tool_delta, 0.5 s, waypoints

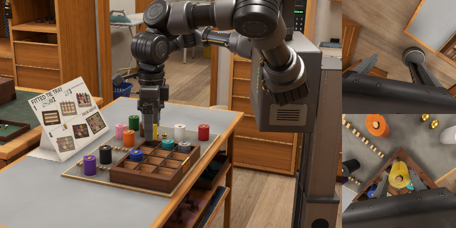R -83 745 1949, 0 100 0, 81 0 59, 54. L -49 451 1160, 0 100 0, 6 0 100, 110. Base. Camera 894, 0 34 94, 100 0 0

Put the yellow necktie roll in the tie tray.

R449431504500500500490 L499500499500500500500 B500500500
